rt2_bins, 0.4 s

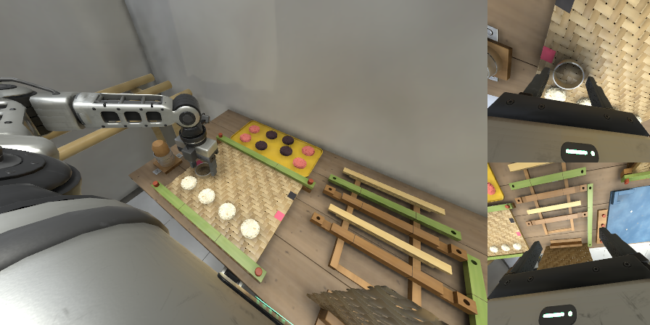R 383 -264 1097, 0 0 -100, 0 -100 0, 110. L 331 333 808, 0 0 -100, 10 -99 0, 70. Base. Head 31 49. Camera 107 41 1222, 57 34 -75, 52 -85 0

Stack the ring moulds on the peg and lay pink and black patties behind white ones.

0 128 128 128 128 128 128 0 128 128 122 128 128 128 92 128 128 128 128 128
